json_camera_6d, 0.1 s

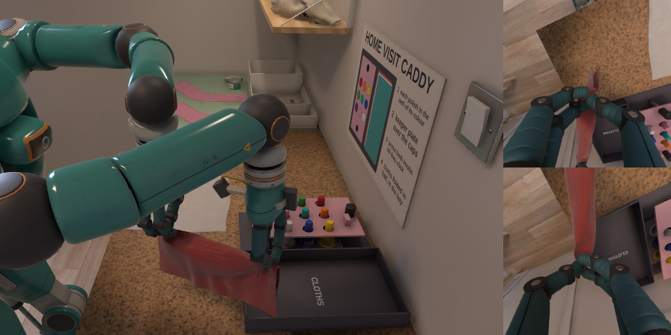R 27 141 643, 5 86 50, 32 -49 81, 0, tips 0 -13 143, 12 -6 144, -12 -2 143. L -149 107 693, -2 87 49, 34 -46 82, 0, tips 0 6 142, 12 -6 142, -12 1 146. Base. Camera 1411, 3 -85 -52
{"right": {"position": [0.027, 0.141, 0.643], "rotation": [-0.945, -0.121, 0.304, 0.323, -0.493, 0.808], "gripper": 0.000, "thumb": [0.000, -0.013, 0.143], "index": [0.012, -0.006, 0.144], "middle": [-0.012, -0.002, 0.143]}, "left": {"position": [-0.149, 0.107, 0.693], "rotation": [-0.939, -0.182, 0.290, 0.342, -0.460, 0.819], "gripper": 0.000, "thumb": [0.000, 0.006, 0.142], "index": [0.012, -0.006, 0.142], "middle": [-0.012, 0.001, 0.146]}, "base": [0.000, 0.000, 0.000]}

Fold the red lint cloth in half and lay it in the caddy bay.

{"right": {"position": [0.040, 0.141, 0.645], "rotation": [-0.974, -0.054, 0.219, 0.215, -0.511, 0.832], "gripper": 0.000, "thumb": [0.000, 0.007, 0.131], "index": [0.012, -0.023, 0.133], "middle": [-0.012, -0.016, 0.134]}, "left": {"position": [-0.142, 0.116, 0.678], "rotation": [-0.972, -0.128, 0.197, 0.235, -0.480, 0.845], "gripper": 0.000, "thumb": [0.000, -0.014, 0.129], "index": [0.012, 0.006, 0.137], "middle": [-0.012, 0.022, 0.133]}, "base": [0.000, 0.000, 0.000]}
